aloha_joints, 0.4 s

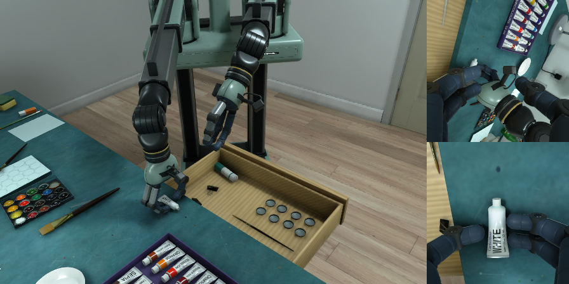R joints 3 82 269 4 -78 41, 748 -186 116, 7 7 -100, 71 -70 0, 23, tips 0 -23 129, 12 17 131, -12 18 130. L joints -13 91 137 24 -51 160, 726 -71 289, 55 -46 -70, 69 -23 69, 40, tips 0 29 145, 12 -28 147, -12 -28 147. Torso joints 589. Camera 1404 -72 734, -83 1 -55, 5 100 -5
[-0.234, 1.580, 0.137, 0.427, -0.883, 2.792, 0.32, 0.000, 0.029, 0.145, 0.012, -0.028, 0.147, -0.012, -0.028, 0.147, 0.047, 1.432, 0.269, 0.071, -1.369, 0.722, 0.19, 0.000, -0.023, 0.129, 0.012, 0.017, 0.131, -0.012, 0.018, 0.130, 0.589]

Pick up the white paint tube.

[-0.234, 1.580, 0.137, 0.427, -0.883, 2.792, 0.32, 0.000, 0.029, 0.145, 0.012, -0.028, 0.147, -0.012, -0.028, 0.147, 0.037, 1.432, 0.276, 0.036, -1.398, 0.739, 0.20, 0.000, -0.023, 0.129, 0.012, 0.018, 0.130, -0.012, 0.021, 0.131, 0.589]
